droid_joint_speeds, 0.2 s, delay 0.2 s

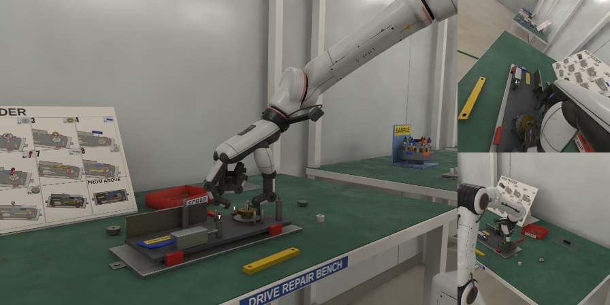R joints -39 13 108 34 46 -90, 429 447 51, -1 2 -100, 8 100 2, 27, tips 24 33 155, 24 100 157, 9 61 106, -14 57 94, -30 55 84. Torso joints 367. Camera -282 726 259, 94 -33 -12, -33 -94 0

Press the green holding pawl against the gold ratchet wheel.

[0.09, -0.04, 0.04, 0.00, 0.07, -0.10, 0.79, 0.000, 0.000, 0.000, -0.005, 0.005, 0.000, 0.000, 0.000, 0.000, 0.000, 0.000, 0.000, 0.000, 0.000, 0.000, 0.000]
